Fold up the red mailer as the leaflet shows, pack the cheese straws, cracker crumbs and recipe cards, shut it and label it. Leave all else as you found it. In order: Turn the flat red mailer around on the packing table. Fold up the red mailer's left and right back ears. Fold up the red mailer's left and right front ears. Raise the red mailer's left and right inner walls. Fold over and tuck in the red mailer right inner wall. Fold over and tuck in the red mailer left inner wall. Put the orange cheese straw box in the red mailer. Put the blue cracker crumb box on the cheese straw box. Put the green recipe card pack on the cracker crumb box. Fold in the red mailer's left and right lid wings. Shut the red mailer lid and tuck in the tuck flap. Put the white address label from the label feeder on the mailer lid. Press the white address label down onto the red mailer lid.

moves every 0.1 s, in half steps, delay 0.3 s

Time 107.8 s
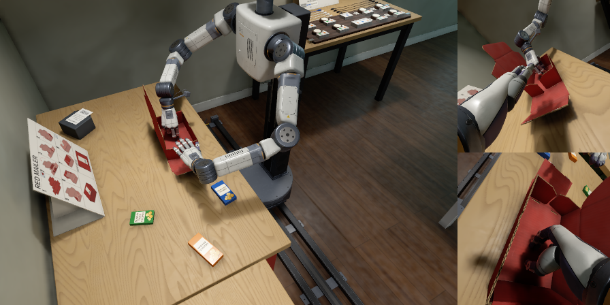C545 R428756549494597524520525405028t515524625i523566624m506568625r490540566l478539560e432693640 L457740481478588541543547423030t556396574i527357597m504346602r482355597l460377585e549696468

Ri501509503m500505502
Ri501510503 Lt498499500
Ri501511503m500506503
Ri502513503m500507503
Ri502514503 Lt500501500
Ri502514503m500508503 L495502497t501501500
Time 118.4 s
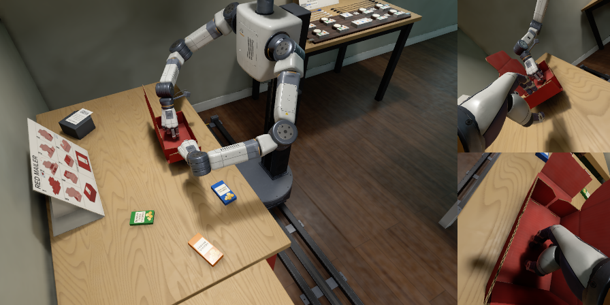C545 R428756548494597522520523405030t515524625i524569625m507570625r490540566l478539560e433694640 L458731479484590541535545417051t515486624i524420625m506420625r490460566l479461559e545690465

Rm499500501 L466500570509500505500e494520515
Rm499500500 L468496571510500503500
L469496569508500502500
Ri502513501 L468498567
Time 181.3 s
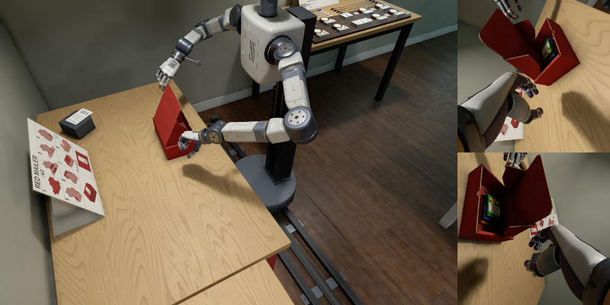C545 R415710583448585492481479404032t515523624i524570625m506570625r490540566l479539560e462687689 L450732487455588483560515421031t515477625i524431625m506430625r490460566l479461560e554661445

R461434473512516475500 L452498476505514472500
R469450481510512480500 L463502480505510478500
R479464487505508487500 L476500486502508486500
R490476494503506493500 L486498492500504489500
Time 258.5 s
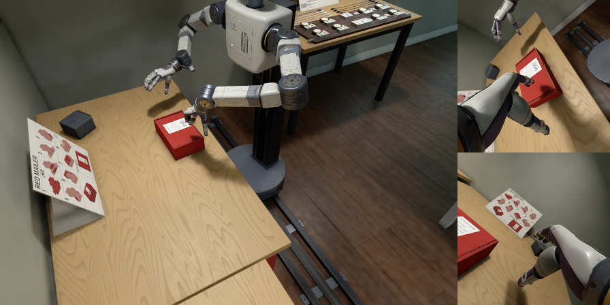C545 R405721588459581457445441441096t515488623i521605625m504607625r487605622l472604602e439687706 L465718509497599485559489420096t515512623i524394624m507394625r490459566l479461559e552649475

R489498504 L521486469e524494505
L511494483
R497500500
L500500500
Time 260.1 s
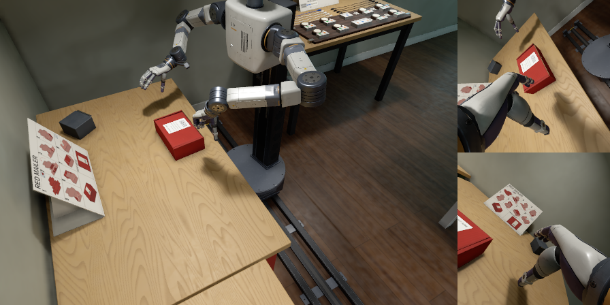C545 R400719590462583459443444440096t515488623i522606624m504607625r487607621l472605602e435681707 L474711496498599485559489420096t515512623i524394624m507394625r490459566l479461559e567647475

hold
hold
hold
hold
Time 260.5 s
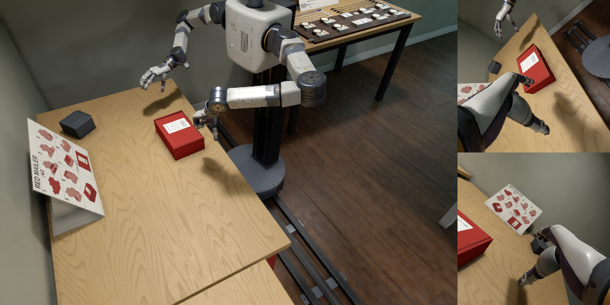C545 R401719590462583459443444440096t515488623i522606624m504607625r487607621l472605602e435681707 L474711496498599485559489420096t515512623i524394624m507394625r490459566l479461559e567647475

hold
hold
hold
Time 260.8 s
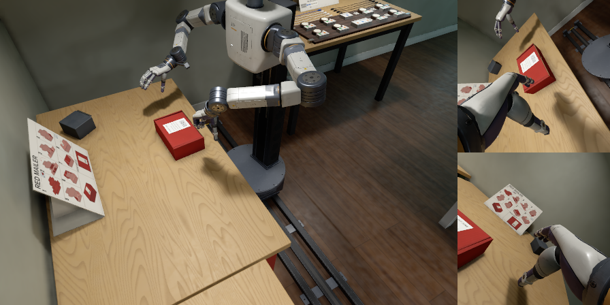C545 R401719590462583459443444440096t515488623i522606624m504607625r487607621l472605602e435681707 L474711496498599485559489420096t515512623i524394624m507394625r490459566l479461559e567647475

hold
hold
hold
hold
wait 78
done
